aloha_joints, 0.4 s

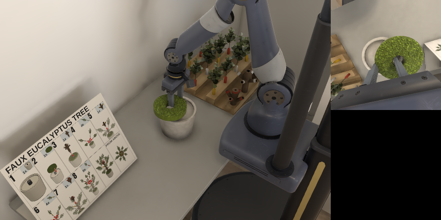R joints -18 29 111 0 41 18, 388 105 179, 0 0 -100, 1 100 0, 45. Torso joints 508. Base. Camera -218 965 1173, 43 -56 -71, -80 -60 -1
[-0.307, 0.500, 1.933, -0.002, 0.709, 0.319, 0.41, 0.508, 0.000, 0.000, 0.000]

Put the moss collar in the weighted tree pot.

[-0.186, 0.506, 1.969, -0.009, 0.668, 0.204, 0.38, 0.508, 0.000, 0.000, 0.000]
